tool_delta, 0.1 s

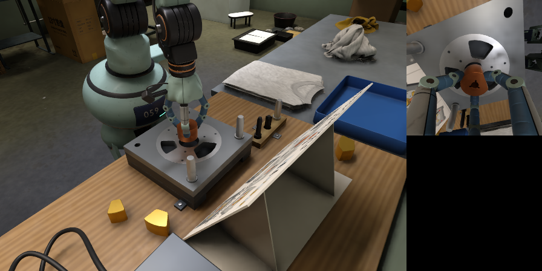R -54 410 557, 0 100 0, -3 0 100, 44, tips 0 -30 146, 23 13 146, -28 17 146. Base. Camera 533, -2 62 78, 100 3 0

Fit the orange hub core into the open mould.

R498500511500500499485t500526488i469482480m532480482
